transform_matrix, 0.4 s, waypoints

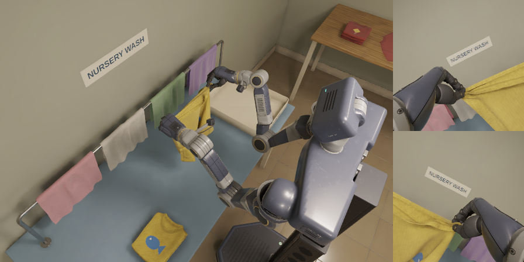R 595 -194 1312, 54 24 -81, 83 0 56, 0, tips 15 36 125, 23 48 125, 6 49 126, -10 43 56, -22 42 51. L 593 106 1312, 55 -25 -80, -83 -1 -56, 0, tips 16 -41 125, 24 -48 125, 9 -51 127, -10 -43 56, -22 -42 51. Base. Camera 89 646 2218, 34 -51 -79, -81 -59 3
right matrix: -0.134 0.831 0.539 0.595 0.970 -0.001 0.243 -0.194 0.203 0.556 -0.806 1.312; gripper: 0.000; thumb: 0.015 0.036 0.125; index: 0.023 0.048 0.125; middle: 0.006 0.049 0.126; ring: -0.010 0.043 0.056; little: -0.022 0.042 0.051
left matrix: -0.136 -0.827 0.546 0.593 -0.968 -0.006 -0.251 0.106 0.210 -0.562 -0.800 1.312; gripper: 0.000; thumb: 0.016 -0.041 0.125; index: 0.024 -0.048 0.125; middle: 0.009 -0.051 0.127; ring: -0.010 -0.043 0.056; little: -0.022 -0.042 0.051
base: 0.000 0.000 0.000

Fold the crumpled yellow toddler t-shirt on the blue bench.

right matrix: -0.134 0.830 0.541 0.595 0.970 -0.001 0.242 -0.194 0.201 0.558 -0.805 1.313; thumb: 0.017 0.057 0.117; index: 0.021 0.039 0.121; middle: 0.005 0.038 0.120; ring: -0.010 0.042 0.056; little: -0.021 0.042 0.051
left matrix: -0.136 -0.826 0.547 0.594 -0.969 -0.005 -0.248 0.107 0.208 -0.563 -0.800 1.313; thumb: 0.017 -0.062 0.117; index: 0.021 -0.039 0.121; middle: 0.006 -0.040 0.121; little: -0.021 -0.042 0.051
